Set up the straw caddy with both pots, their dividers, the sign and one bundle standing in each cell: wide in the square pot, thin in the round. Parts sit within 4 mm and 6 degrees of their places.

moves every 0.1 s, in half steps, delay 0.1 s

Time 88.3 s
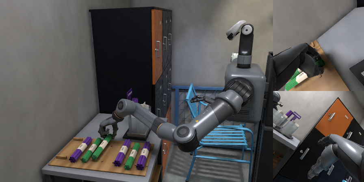C518 R596651621426562527443421523096t517487622i529606623m506607625r482607621e673577656 L453651535496600504596505472026t516475623i525432624m506432624r487460562e542620463

L507394504530488503500
L512400507534486504500e504492482
L516400512536486503500r500499497e504494484
L519402518536488503500
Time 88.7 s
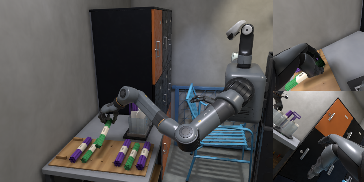C518 R596651621426562527443421523096t517487622i529606623m506607625r482607621e673577656 L455629537492596527598513483026t516475623i525432624m506432624r487460560e542618460

L523404523538488502500
L526408528538486502500
L529412532536486503500r500499499
L532414535536486503500
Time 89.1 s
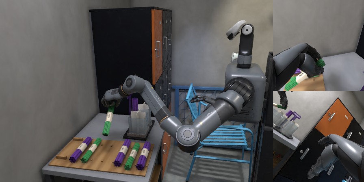C518 R596651621426562527443421523096t517487622i529606623m506607625r482607621e673577656 L460608543486585551598518497026t516475623i525432624m506432624r487459557e543619460

L535416540536488503500
L538418544536488503500
L541422547536486503500
L542426551536486503500e493510543
